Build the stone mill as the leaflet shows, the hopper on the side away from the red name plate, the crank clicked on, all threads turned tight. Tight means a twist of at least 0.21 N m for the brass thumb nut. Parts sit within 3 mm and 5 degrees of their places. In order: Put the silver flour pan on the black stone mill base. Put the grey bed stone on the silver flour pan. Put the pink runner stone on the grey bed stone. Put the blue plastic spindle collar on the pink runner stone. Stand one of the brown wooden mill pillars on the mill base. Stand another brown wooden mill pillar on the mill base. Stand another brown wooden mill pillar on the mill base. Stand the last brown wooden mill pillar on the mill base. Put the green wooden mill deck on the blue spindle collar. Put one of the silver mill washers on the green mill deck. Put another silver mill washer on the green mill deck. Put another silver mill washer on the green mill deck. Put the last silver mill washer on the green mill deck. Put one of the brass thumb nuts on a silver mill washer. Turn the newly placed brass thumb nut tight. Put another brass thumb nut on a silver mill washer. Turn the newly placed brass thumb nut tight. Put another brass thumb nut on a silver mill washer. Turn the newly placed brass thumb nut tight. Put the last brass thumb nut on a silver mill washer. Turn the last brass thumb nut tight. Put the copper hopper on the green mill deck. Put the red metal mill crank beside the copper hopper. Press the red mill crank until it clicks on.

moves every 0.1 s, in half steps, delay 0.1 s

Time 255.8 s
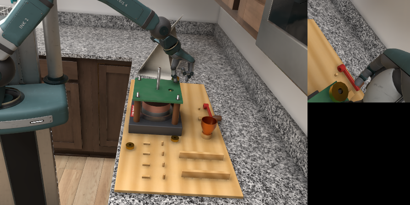C529 R536617509500600500595500531020t515522624i515571626m507544574e434527472

R479496562500488500500t506501501
R467502533t507505500
R444502492
R464496461502504498500t501501500
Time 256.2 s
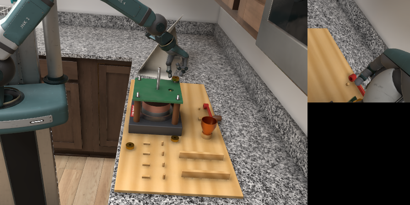C529 R530618520500600499592501538021t515521625i515571626m507544574e431526475

R509496450500510500500t499500500
R526504443500512502500
R520504434500512502500
R532498459500508500500i499494499
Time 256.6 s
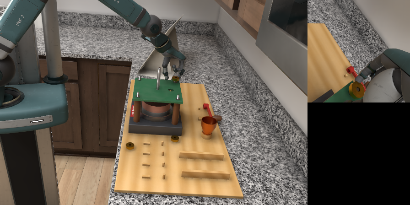C529 R528617512500600500594500534023t516522624i516576626m507544574e428523471

R555498504
R536504539498494500500i500499500
R492504550500490500500
R472496555500490498500
